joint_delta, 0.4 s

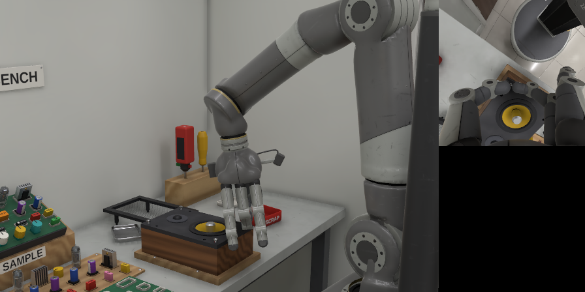R joints 6 2 2 123 -27 76 -152, 414 -50 885, -15 -8 -98, -64 77 3, 3, tips 0 -15 156, 30 104 173, 0 11 158, -30 106 170. Torso joints 573. Base. Camera -342 869 1341, 66 -72 -23, -74 -68 1

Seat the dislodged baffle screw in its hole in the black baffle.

R499500501496498506499497t500507496i500504497m500489494r500491505 B500500500
